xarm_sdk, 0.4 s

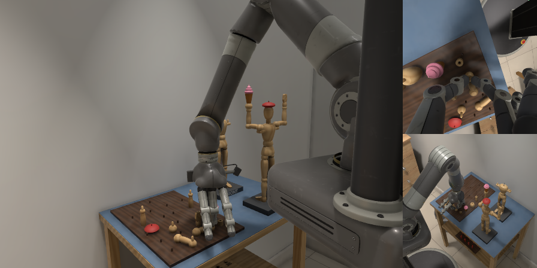R 423 173 49, -9 2 -100, -98 18 9, 1, tips 0 -13 176, 30 115 164, 0 12 178, -30 113 167. Camera -278 472 454, 91 -36 -19, -37 -93 -3
arm.set_servo_cartesian([423.1, 173.2, 48.6, 174.8, 0.2, -100.5])
arm.set_gripper_position(8)
arm.move_thumb(0.0, -13.0, 175.8)
arm.move_index(30.3, 115.1, 164.1)
arm.move_middle(0.0, 11.7, 177.8)
arm.move_ring(-30.3, 112.6, 167.0)

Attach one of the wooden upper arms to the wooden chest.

arm.set_servo_cartesian([423.2, 173.3, 57.5, 174.8, 0.2, -100.5])
arm.set_gripper_position(0)
arm.move_thumb(0.0, -3.6, 172.1)
arm.move_index(30.3, 102.7, 172.3)
arm.move_middle(0.0, -1.6, 171.8)
arm.move_ring(-30.3, 108.5, 169.5)
